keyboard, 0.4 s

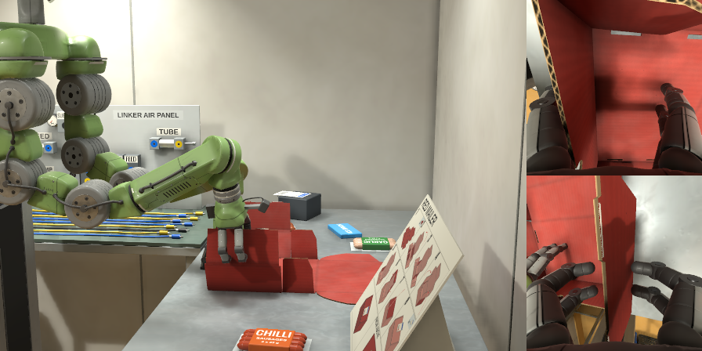R -59 439 1446, 14 96 25, -11 27 -96, 45, tips 18 -32 131, 18 29 130, -18 31 130, -18 -31 131. L -83 518 1628, 2 100 0, 100 -2 -9, 126, tips 18 75 147, 18 -74 146, -18 -74 146, -18 74 146. Base. Camera 531, 0 17 98, 100 1 0

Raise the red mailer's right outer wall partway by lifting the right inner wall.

R> d4 r9 w50 z2 index 0 2 1 middle 0 -1 1 L> x8 thumb 0 -1 0 middle 0 0 1 ring 0 -1 1
